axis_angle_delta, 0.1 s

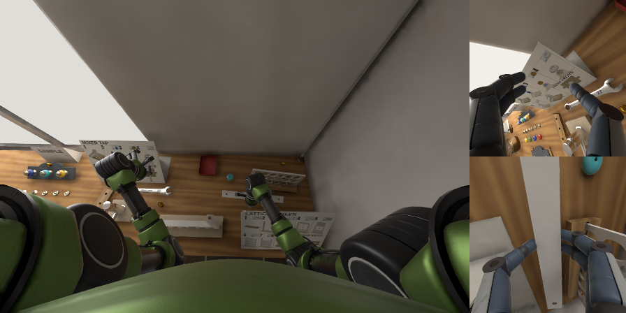R 404 -84 91, 29 0 -96, 95 -10 28, 32, tips 0 -24 144, 12 25 146, -12 25 146. L 511 439 329, 69 29 -66, -50 -47 -73, 69, tips 0 44 146, 12 -43 147, -12 -43 147. Base. Head 0 60. Camera 153 0 1041, 47 0 -88, 0 -100 0

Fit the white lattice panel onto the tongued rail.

right position: 0.0 -0.1 0.0; rotation: -0.23 -0.97 0.00 0.6; gripper: 1.7; thumb: 0.0 2.5 -1.1; index: 0.0 -2.3 -0.8; middle: 0.0 -2.3 -0.8
left position: 1.0 -5.8 -1.0; rotation: 0.12 0.12 -0.99 17.8; gripper: 4.8; thumb: 0.0 -1.1 0.0; index: 0.0 1.2 0.0; middle: 0.0 1.2 0.0
base: 0.0 0.0 0.0
